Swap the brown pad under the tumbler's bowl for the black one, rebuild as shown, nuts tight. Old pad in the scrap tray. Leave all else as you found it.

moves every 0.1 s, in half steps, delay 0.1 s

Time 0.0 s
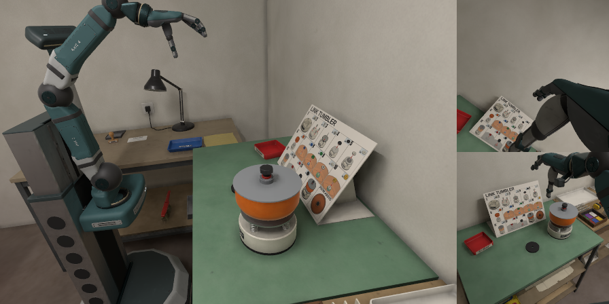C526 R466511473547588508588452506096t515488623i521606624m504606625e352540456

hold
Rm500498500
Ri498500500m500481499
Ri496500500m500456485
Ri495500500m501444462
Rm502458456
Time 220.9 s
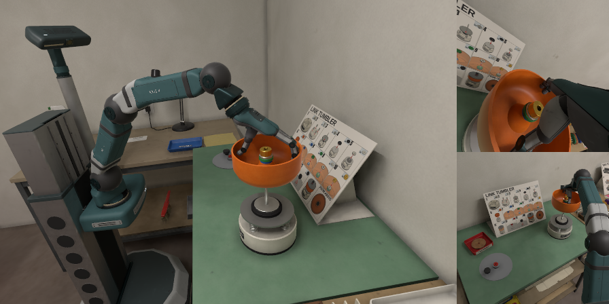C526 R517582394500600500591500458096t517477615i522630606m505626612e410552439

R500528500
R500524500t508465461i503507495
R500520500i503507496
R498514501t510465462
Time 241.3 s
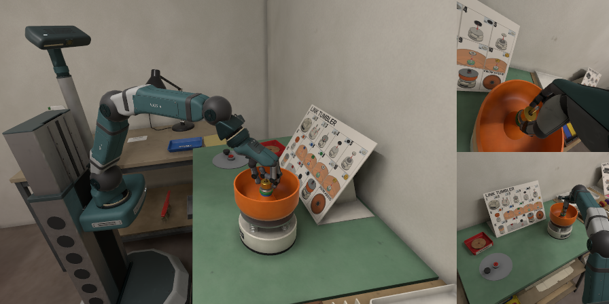C526 R517600393507599510583500444019t509524624i521571626m506544570e408550439

Rt488509500i512492499
Rt497510500i504491499
Rt506512499i496489498
Rt509512499i493488497
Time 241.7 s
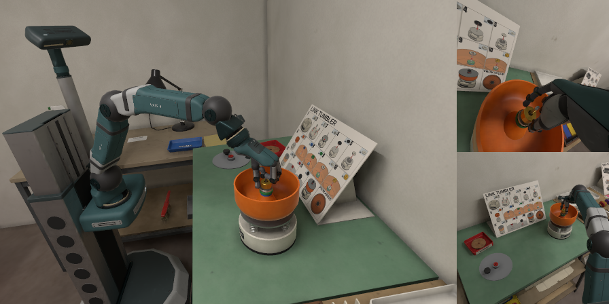C526 R517600393507599510583500444003t499534625i531561625m506544570e408550439

Rt510507500i494492498
Rt510506499
Rt511506499i494493497
Rt512507498i494493497
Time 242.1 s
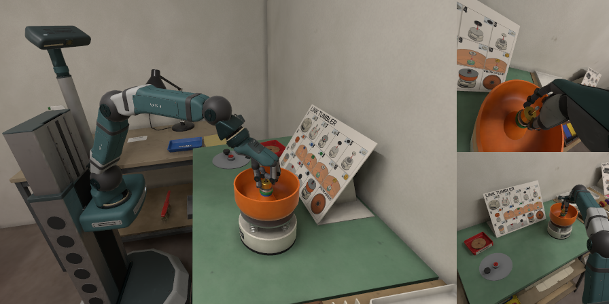C526 R517600393507599510583500444005t502533625i528562626m506544570e408550439

Rt513507497i493493496
Rt513509497i493492497
Rt513510497i493491497
Rt511512497i494490497
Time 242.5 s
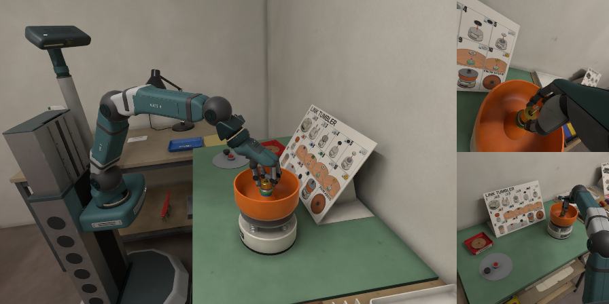C526 R518600393507599510583500444012t509528625i520566625m506544570e408550439

Rt510513496
Rt505500499i497502500
Rt503497499i499505500
Rt501496500i499505500
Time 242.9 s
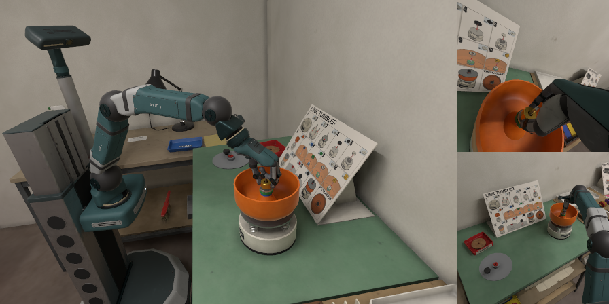C526 R517600393507599510583500444015t516526624i515569625m506544570e408550439

Rt495497500i504503500
Rt488500500i511499500
Rt483505500i516494500
Rt484508500i514492500
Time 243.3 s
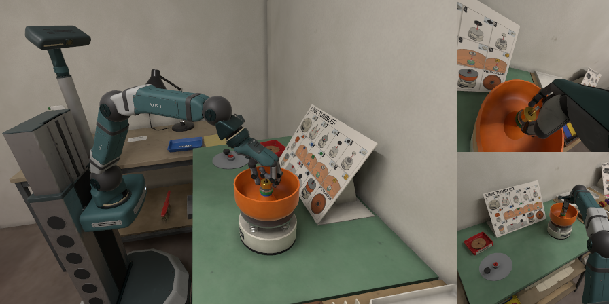C526 R517600393507599510583500444017t506525624i525570625m506544570e408550439

Rt493510500i507491500
Rt503512499i499490498
Rt509513499i493488497
Rt511508500
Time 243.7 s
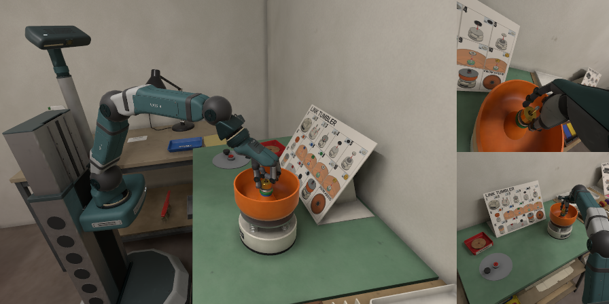C526 R517600393507599510583500444002t500535624i531560625m506544570e408550439

Rt510506500
Rt511506499i495493497
Rt511507498i493493497
Rt512507498i492493497
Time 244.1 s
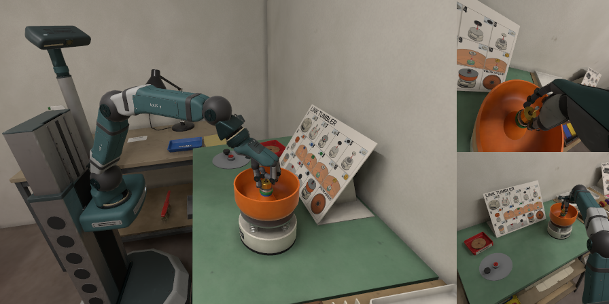C526 R517600393507599510583500444006t503532625i527562625m506544570e408550439

Rt512508497i492492497
Rt513510497i493491497
Rt512511497i494490497
Rt510512496
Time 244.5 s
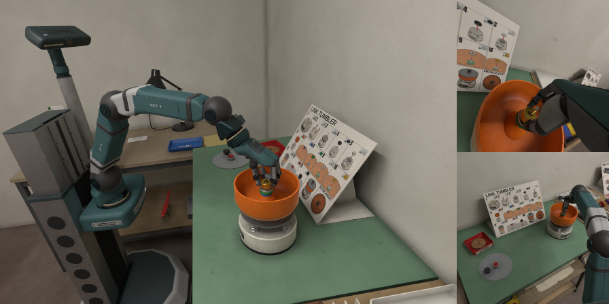C526 R518600393507599510583500444013t511528625i518566625m506544570e408550439

Rt505500499i497501500
Rt503498499i498504500
Rt502496500i499505500
Rt498497500i501504500
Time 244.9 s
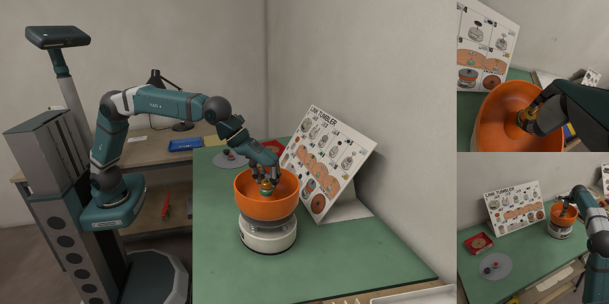C526 R517600393507599510583500444017t516526624i514570625m506544570e408550439

Rt491499500i508501500
Rt484504500i514496500
Rt483508500i516492500
Rt489509500i510491500
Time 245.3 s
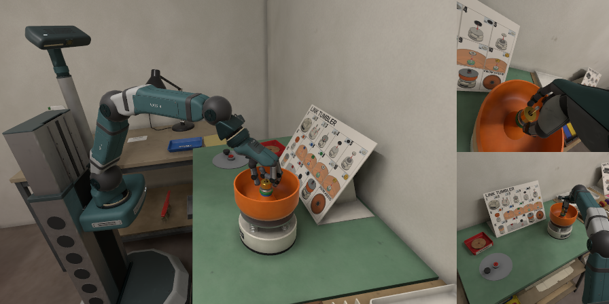C526 R517600393507599510583500444015t502527625i528568626m506544570e408550439

Rt499510500i502491499
Rt507512499i495489497
Rt510512498i493488496
Rt510507499i494492497
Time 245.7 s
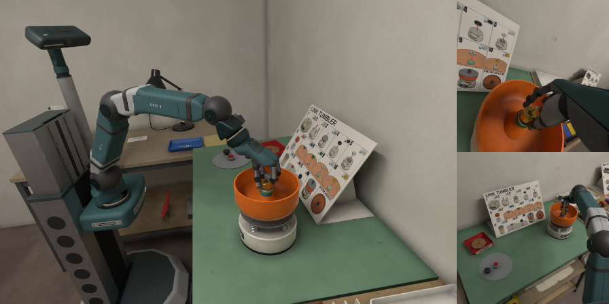C526 R517600393507599510583500444002t499535624i530560625m506544570e408550439

Rt511506499
Rt511506499i494493497
Rt512507498i493493497
Rt513508498i493492497
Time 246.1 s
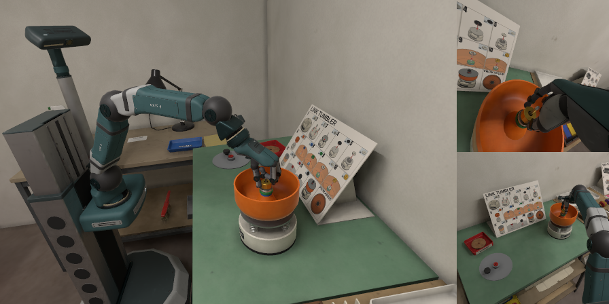C526 R517600393507599510583500444007t503531624i526563625m506544570e408550439

Rt513509497i493492497
Rt512511497i493491497
Rt511512496
Rt509513496
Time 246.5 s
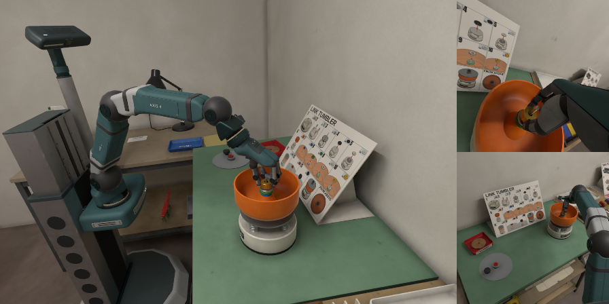C526 R518600393507599510583500444013t512528625i517566625m506544570e408550439

Rt504499499i498502500
Rt503496499i499505500
Rt501496500i499505500
Rt494498500i505503500
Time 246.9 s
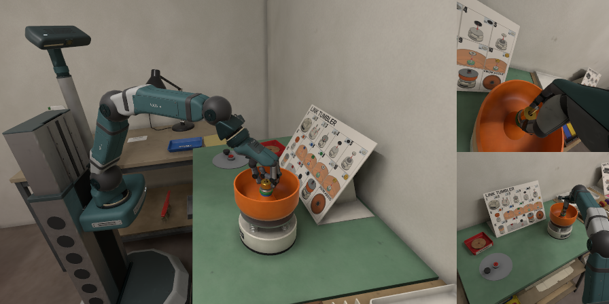C526 R517600393507599510583500444018t516525624i515570625m506544570e408550439

Rt486502500i512498500
Rt482507500i516494500
Rt487509500i513491500
Rt495509500i505491499
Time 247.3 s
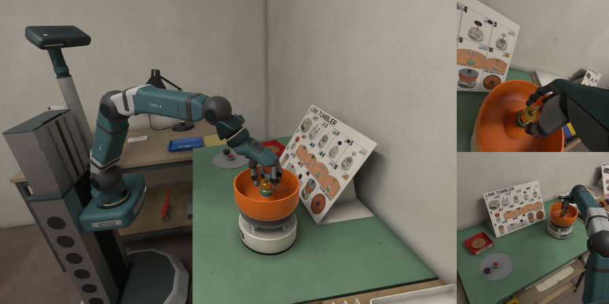C526 R517600393507599510583500444012t499529625i531566625m506544570e408550439

Rt504511499i497489498
Rt509512499i493488497
Rt511508500i494491498
Ri495492498
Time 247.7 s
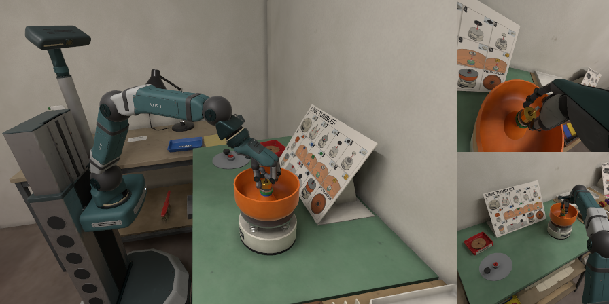C526 R517600394507599510583500444003t500535624i530560625m506544570e408550439

Rt511506499i494493497
Rt512507498i493493497
Rt512507497i492493496
Rt513509497i493492497
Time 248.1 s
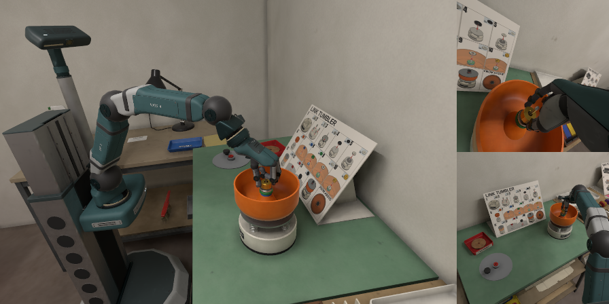C526 R517600393507599510583500444009t505530625i525564625m506544570e408550439

Rt512510497i493491497
Rt511511497i494490497
Rt510512496
Rt505500499i497501500
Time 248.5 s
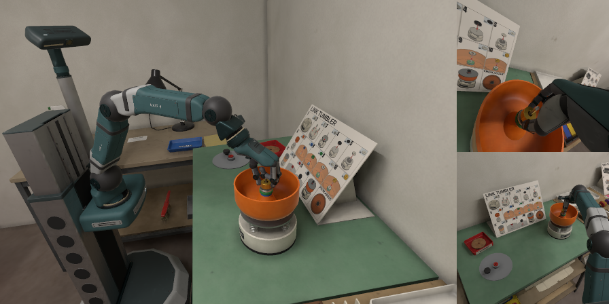C526 R518600393507599510583500444013t514527625i516566625m506544570e408550439

Rt503497499i499504500
Rt501496500i499505500
Rt497497500i503503500
Rt489500500i509500500
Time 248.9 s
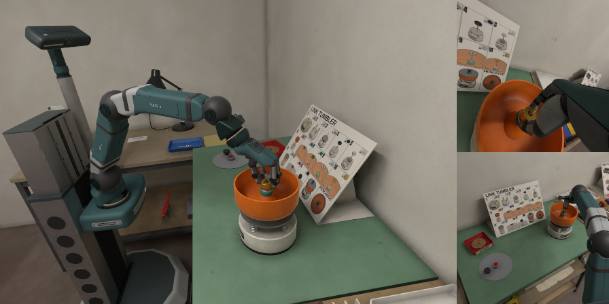C526 R517600393507599510583500444019t516524624i515571625m506544570e408550439

Rt483505500i515496500
Rt483508500i515492500
Rt491509500i508492500
Rt501511500i500490499
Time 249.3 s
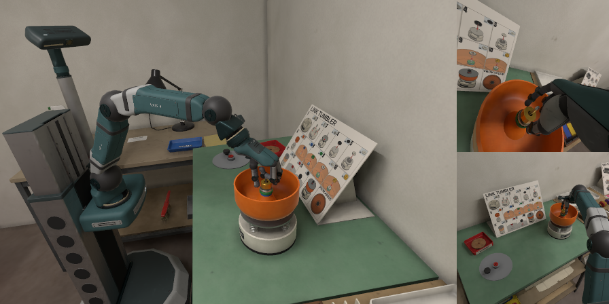C526 R517600393507599510583500444010t497530625i532564625m506544570e408550439

Rt509513499i495488497
Rt510512499i494488497
Rt511507499i495492497
Rt511506499i494493497
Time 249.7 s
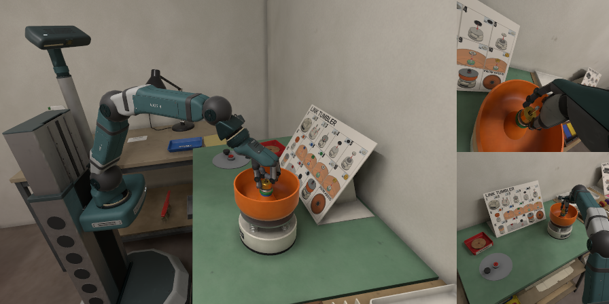C526 R517600393507599510583500444002t500535624i530560625m506544570e408550439

Rt512506499i493493497
Rt512507498i492493497
Rt513508498i492492497
Rt513509497i492491497
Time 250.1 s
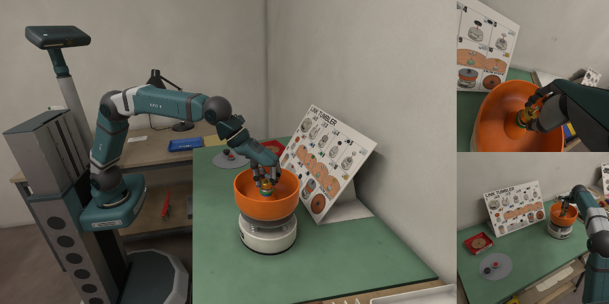C526 R517600393507599510583500444010t506530625i523565626m506544570e408550439

Rt512511497i493490497
Rt511512496
hold
Rt504499499i499503500
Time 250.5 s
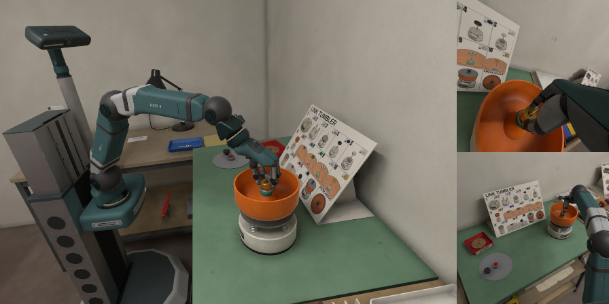C526 R517600393507599510583500444013t515527625i515566625m506544570e408550439

Rt502496499i499506500
Rt499496500i500505500
Rt492498500i506502500
Rt485503500i513497500
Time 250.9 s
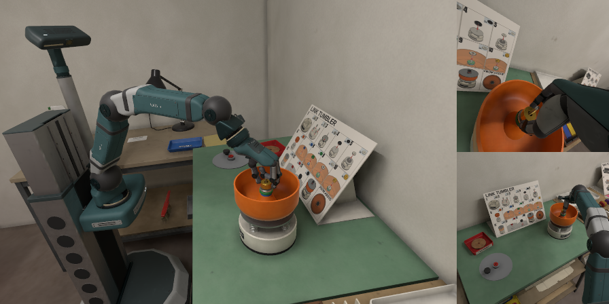C526 R517600393507599510583500444019t514524624i516571625m506544570e408550439

Rt483507500i517493500
Rt488509500i512492500
Rt497510500i503491499
Rt506512499i496489497
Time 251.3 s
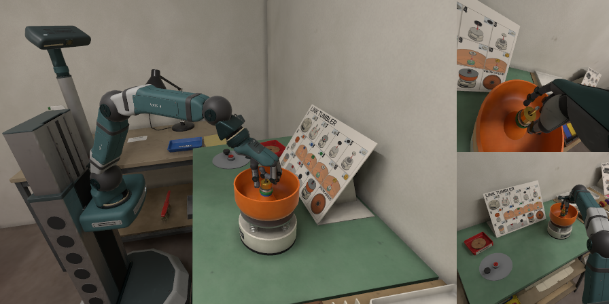C526 R517600393507599510583500444007t498532625i532563625m506544570e408550439

Rt510512499i493488497
Rt510507500i494491498
Rt510506500i494492498
Rt511507499i494492497
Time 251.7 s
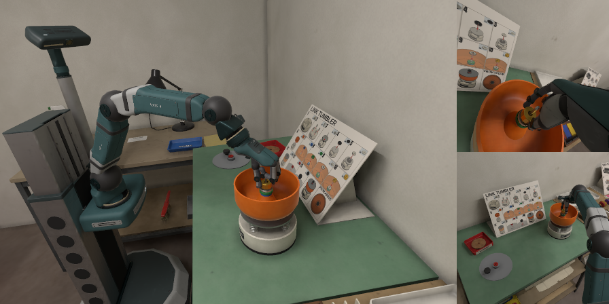C526 R517600393507599510583500444005t501533625i529562626m506544570e408550439

Rt512507498i494492497
Rt513508497i493492496
Rt513509497i493492496
Rt513510496i493491496
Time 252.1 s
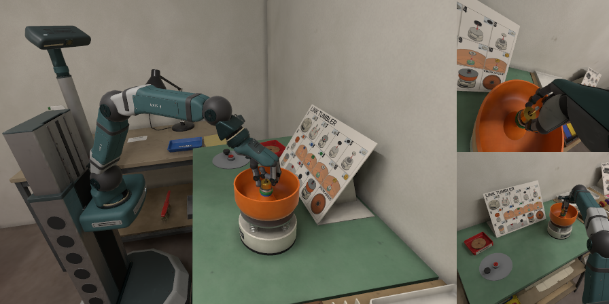C526 R517600393507599510583500444011t507529625i522565625m506544570e408550439

Rt511512496i494490497
Rt510513496
Rt504500500i497502501
Rt502496499i499504500
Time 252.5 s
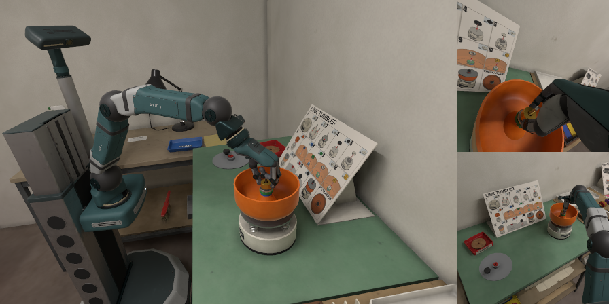C526 R517600393507599510583500444013t516527625i515567625m506544570e408550439

Rt501496500i500505500
Rt496497500i504503500
Rt488501500i511500500
Rt483506500i516494500
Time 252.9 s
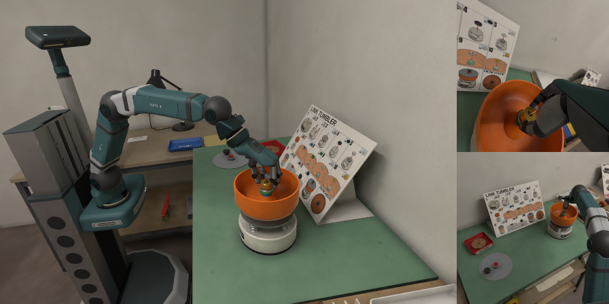C526 R517600393507599510583500444019t512524624i519571626m506544570e408550439

Rt484508500i514492500
Rt493509500i507491499
Rt502511499i498490498
Rt509513499i493488497
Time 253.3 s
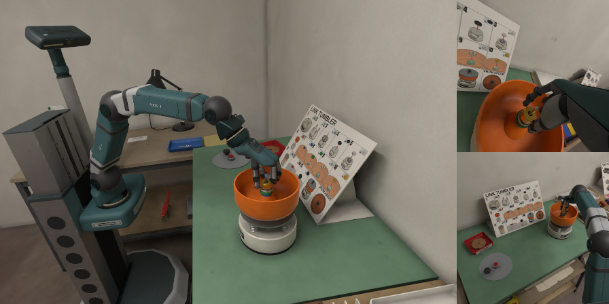C526 R517600393507599510583500444005t498533625i531561625m506544570e408550439

Rt511508500
Ri495492498
Rt511507499i495492497
Rt511507498i493492497
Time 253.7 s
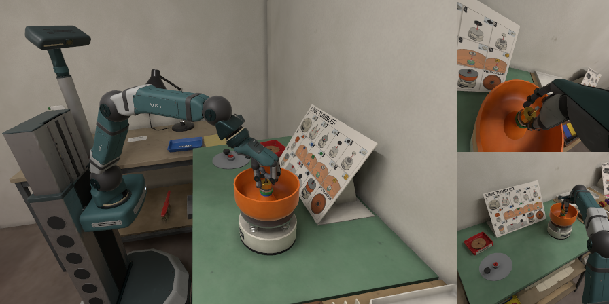C526 R517600393507599510583500444005t502533625i529562625m506544570e408550439

Rt512508497i492492496
Rt513508497i492492497
Rt513510497i493491497
Rt512511497i494490497
